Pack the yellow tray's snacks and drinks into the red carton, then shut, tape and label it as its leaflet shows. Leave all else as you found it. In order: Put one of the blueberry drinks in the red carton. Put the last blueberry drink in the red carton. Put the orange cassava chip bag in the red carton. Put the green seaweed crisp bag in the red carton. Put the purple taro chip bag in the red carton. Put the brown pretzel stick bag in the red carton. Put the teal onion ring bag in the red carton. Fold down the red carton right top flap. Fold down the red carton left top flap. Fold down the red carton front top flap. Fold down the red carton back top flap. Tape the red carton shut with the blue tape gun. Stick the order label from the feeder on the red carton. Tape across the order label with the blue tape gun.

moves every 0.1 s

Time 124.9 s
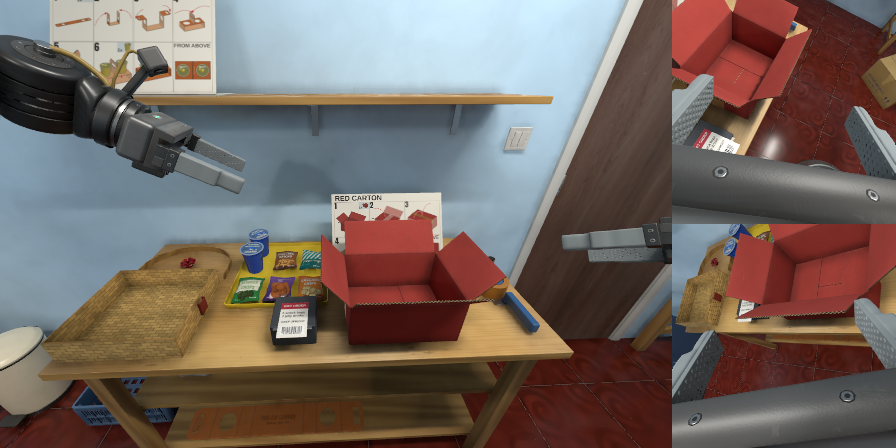C529 R590556326444552564582544536110e658559245 L465531338582552523530495405110e367535294 E503529

R500480500e500479499 L500480500e499480500
R500481500e501478497 L500481500e499480500
R500484499e501478494 L499484500e498482499
R499487499e501484495 L499488499e498486499
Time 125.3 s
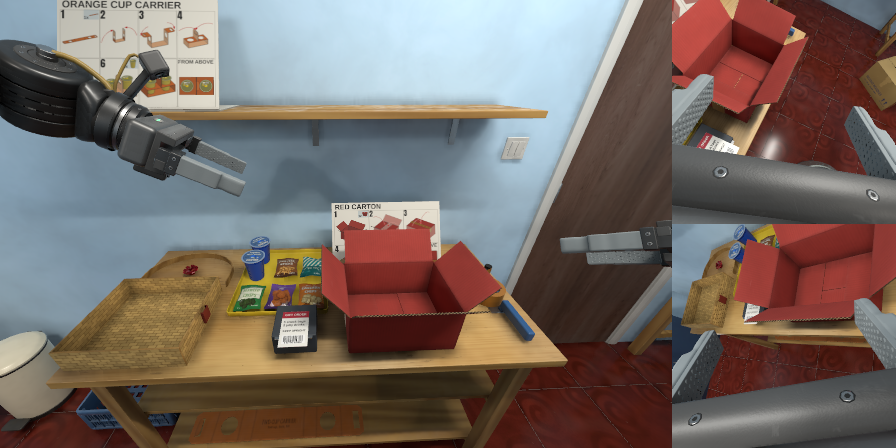C529 R590557326444552564582544536110e658560244 L465532338582552523530495405110e367536294 E503529

R500492500e499491499 L500493499
R500497500
hold
hold
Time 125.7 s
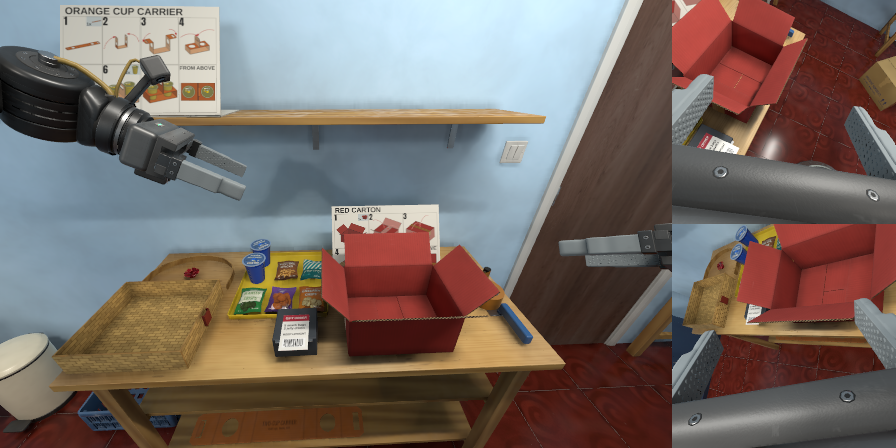C529 R590558326444552564582544536110e658560243 L465533338582552523530495405110e367536294 E503529

hold
hold
B500500498
B500500489
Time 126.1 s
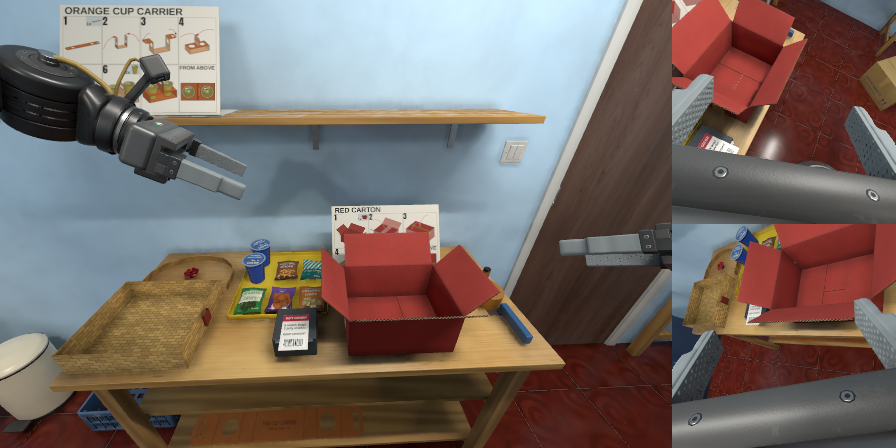C529 R590558326444552564582544536110e658560243 L465533338582552523530495405110e367536294 E503529

B501500476
R502500500 B501500463
L503499500 B501500453
R503500499 B501500443
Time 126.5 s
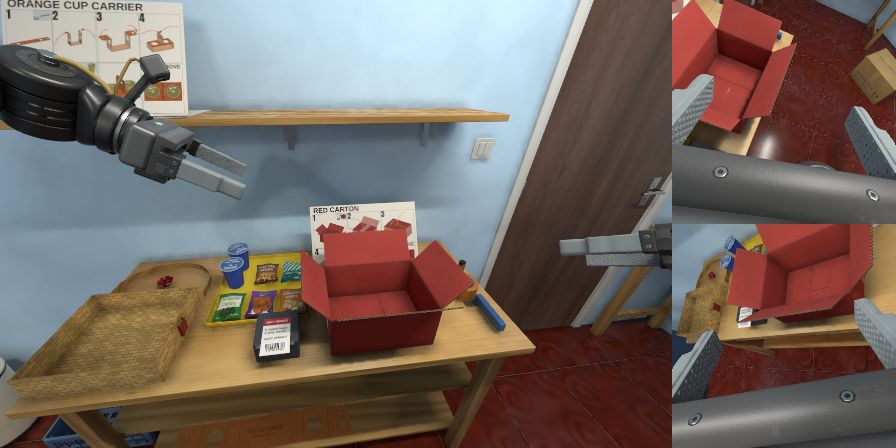C529 R590558326444552564582544536110e658560243 L465533338582552523530495405110e367536294 E503529

B502500434
L501500500 B502500428
R500500499 B502500426
B502500425
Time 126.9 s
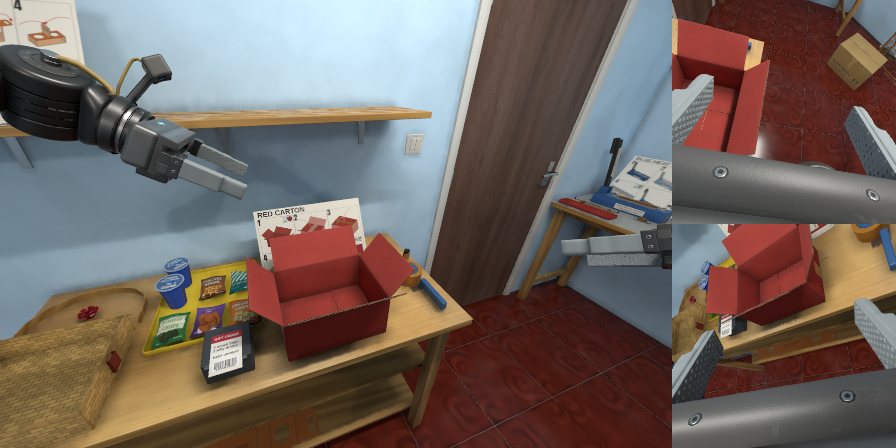C529 R590558326444552564582544536110e658560242 L465533338582552523530495405110e367536295 E503529

B502500425
B502500428
B502500435
B502500442
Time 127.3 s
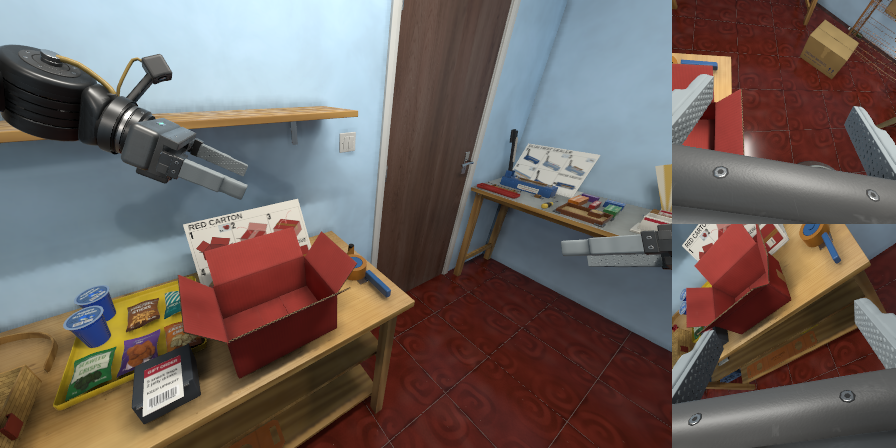C529 R590558326444552564582544536110e658560242 L465533339582552523530495405110e367536295 E503529

B501500452
L498500500 B501500463
R498499500 L498499499 B501500476
B501500489
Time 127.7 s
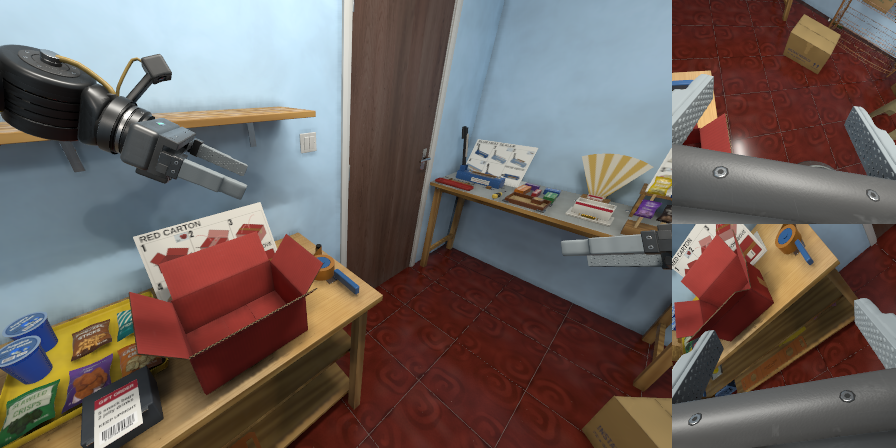C529 R590558326444552564582544536110e658560243 L465533339582552523530495405110e367536295 E503529

R498500502 L497500500 B505500498
R498500501 B517500500
B531500500
B543500499
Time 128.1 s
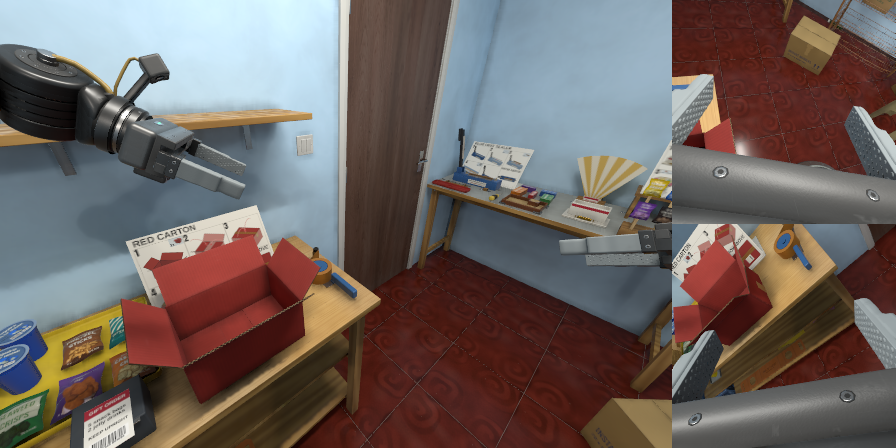C529 R590557327444552565582543536110e658560245 L465532339582552523530495405110e367536296 E503529

B553500498
B559500498
B560500498
B560500498
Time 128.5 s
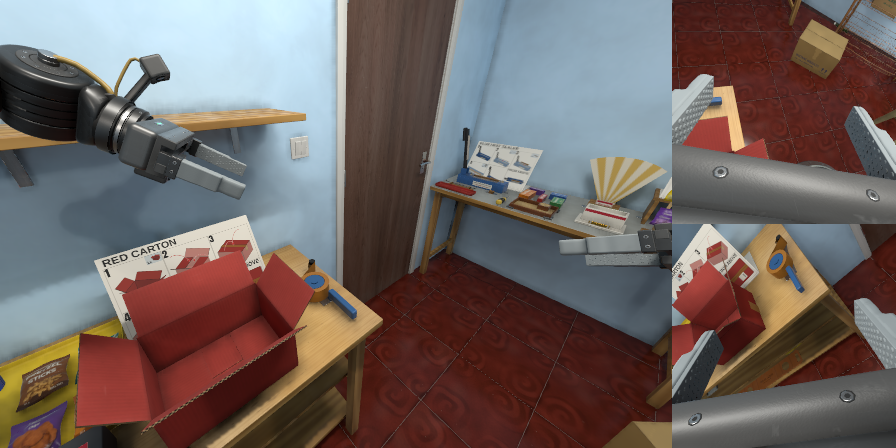C529 R589558326444552564582544536110e658560243 L465533338582552523530495405110e367536294 E503529

B554500498
B546500498
B535500499
B522500499
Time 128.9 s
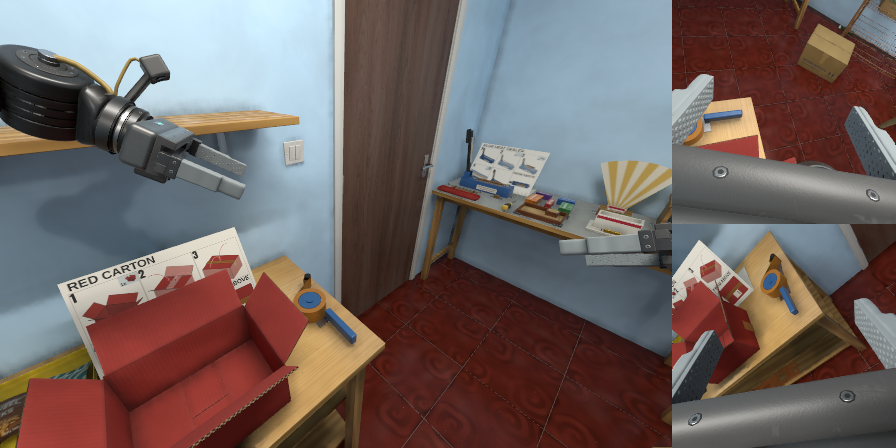C529 R590558326444552564582544536110e658560242 L465533338582552522530494405110e367536293 E503529

B508500501
B501500509
B500500523
B501500537
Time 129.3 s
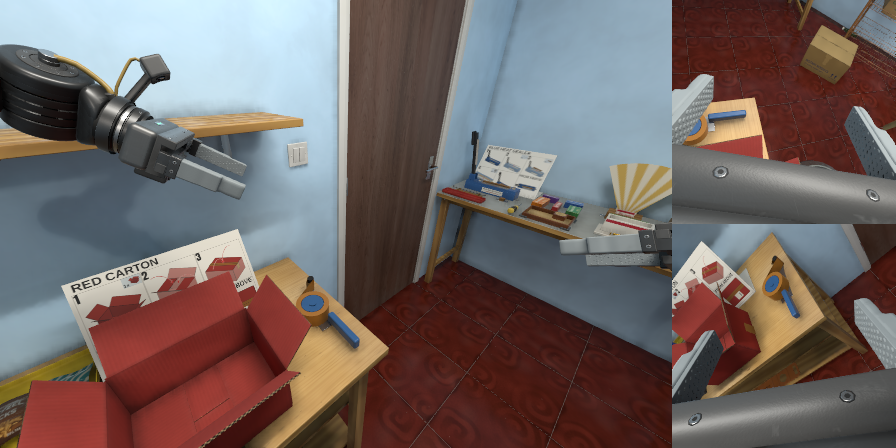C529 R590558326444552565582544536110e657560244 L465533338582552523529495405110e366536295 E503529

R498501505 L497502504 B502500549
R497501505 L497502503 B503500559
B503500566
B503500571
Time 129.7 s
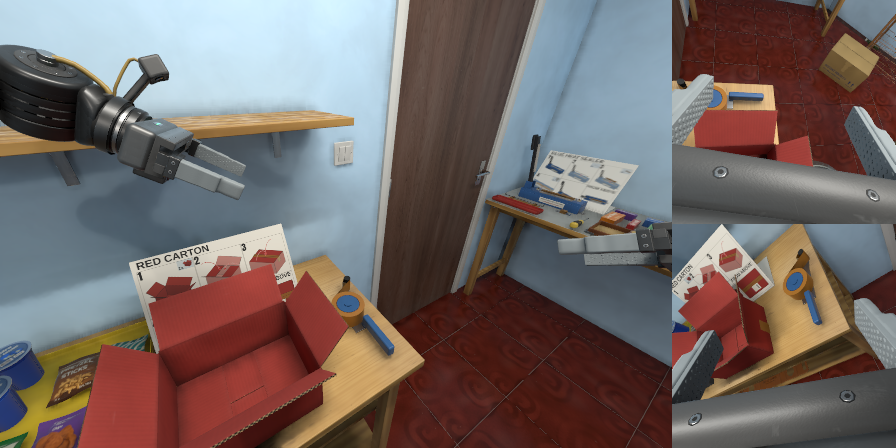C529 R589558327444552564582544536110e658560243 L464533338582552523530494405110e367536293 E503529

L499498497 B504500574
B504500575
B504500572
B503500567
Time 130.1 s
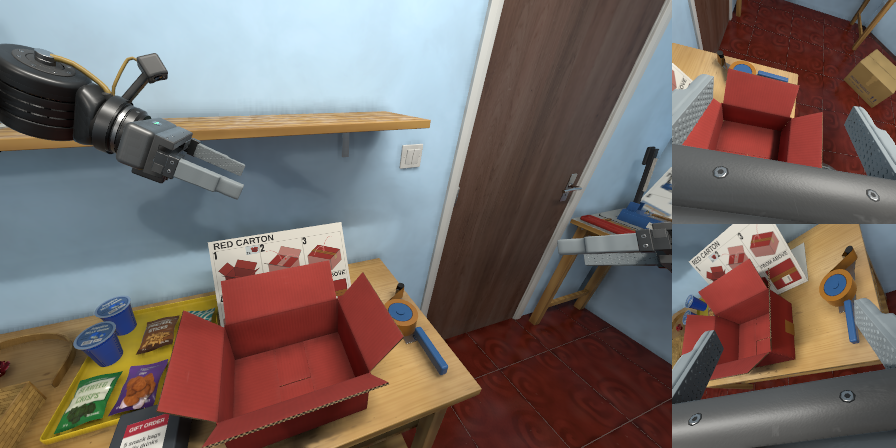C529 R589558327444552564582544536110e658560244 L464533338582552523530495405110e367536294 E503529

B503500560
B503500551
L501500499 B502500538
B501500526
